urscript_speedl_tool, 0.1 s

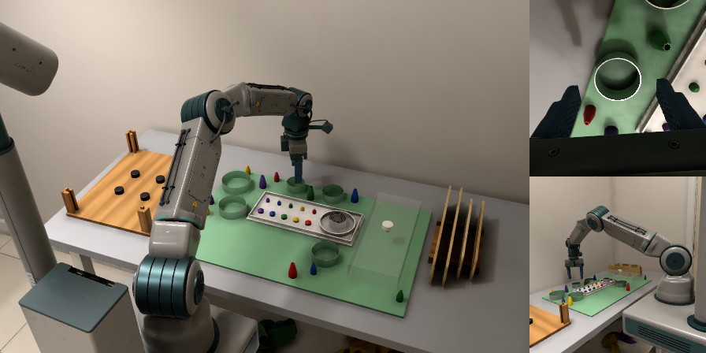R 58 950 1329, 0 100 0, 6 0 -100, 74. Base. Camera 1026, -2 59 81, 100 4 0

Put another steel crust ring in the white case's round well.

speedl(in_tool([-0.016, 0.000, 0.073, 0.00, 0.00, 0.00]), a=5)
rq_move(83)
set_base([0.000, 0.000, 0.00])
